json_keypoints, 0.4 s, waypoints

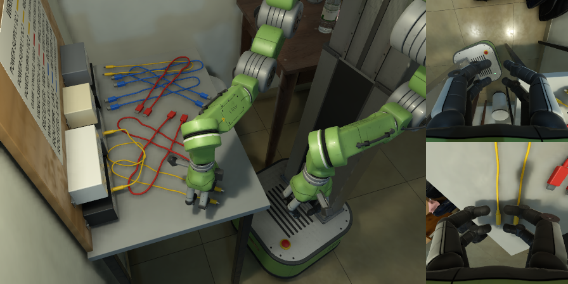R 471 21 34, 0 0 -100, -77 -64 0, 19, tips 18 -18 131, 18 18 131, -18 18 131, -18 -18 131. L 278 198 50, 0 -1 -100, 94 -35 0, 20, tips 18 18 147, 18 -18 147, -18 -18 147, -18 18 147. Base. Camera 702 426 841, -34 -53 -78, -84 54 0
{"right": {"points": [471.2, 21.3, 154.3, 486.5, 33.4, 34.3, 456.2, 8.2, 34.4], "thumb": [18.2, -17.6, 130.8], "index": [18.4, 17.7, 130.7], "middle": [-18.4, 17.8, 130.6], "ring": [-18.4, -18.1, 130.8]}, "left": {"points": [277.7, 198.9, 170.4, 296.6, 191.3, 50.5, 259.5, 205.3, 50.3], "thumb": [18.4, 18.1, 146.7], "index": [18.4, -17.6, 146.7], "middle": [-18.4, -17.7, 146.7], "ring": [-18.4, 17.7, 146.6]}, "base": [0.0, 0.0, 0.000]}

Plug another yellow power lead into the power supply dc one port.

{"right": {"points": [482.9, 27.4, 114.8, 484.8, 29.3, -6.8, 455.0, 4.2, -1.3], "thumb": [18.2, -18.1, 130.4], "index": [18.4, 18.4, 131.0], "middle": [-18.4, 17.1, 130.6], "ring": [-18.4, -18.5, 130.8]}, "left": {"points": [277.8, 199.3, 170.3, 296.8, 191.6, 50.4, 259.6, 205.7, 50.2], "thumb": [18.4, 17.5, 146.7], "index": [18.4, -18.3, 147.2], "middle": [-18.4, -17.4, 147.1], "ring": [-18.4, 18.3, 147.0]}, "base": [0.2, -0.1, 0.000]}
